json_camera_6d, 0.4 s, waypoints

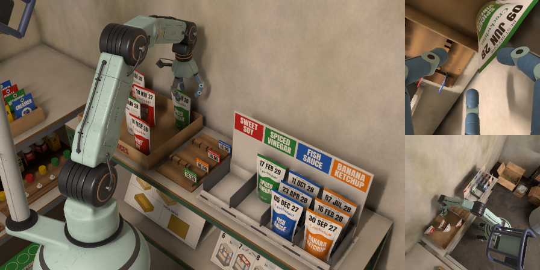R -62 -156 1659, 2 75 66, 65 -51 56, 63, tips 0 -40 147, 34 20 147, -34 20 147. Base. Camera 1146, -1 -77 -64
{"arm": {"position": [-0.062, -0.156, 1.659], "rotation": [-0.761, -0.420, 0.494, 0.648, -0.511, 0.564], "gripper": 0.063, "thumb": [0.000, -0.040, 0.147], "index": [0.034, 0.020, 0.147], "middle": [-0.034, 0.020, 0.147]}, "base": [0.000, 0.000, 0.000]}

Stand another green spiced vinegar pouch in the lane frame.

{"arm": {"position": [-0.080, -0.182, 1.696], "rotation": [-0.762, -0.422, 0.491, 0.647, -0.514, 0.563], "gripper": 0.063, "thumb": [0.000, -0.040, 0.147], "index": [0.034, 0.019, 0.147], "middle": [-0.034, 0.020, 0.147]}, "base": [0.000, 0.000, 0.000]}
